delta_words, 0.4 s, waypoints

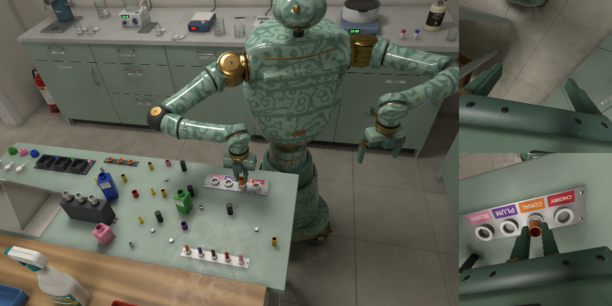R -41 900 795, 0 100 0, 97 0 -23, 20. L 428 819 785, 0 100 0, 99 0 12, 110. Base. Camera 952, -7 69 72, 100 9 0

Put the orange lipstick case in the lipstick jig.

R down 17 tipaway 0 open 10 L right 0
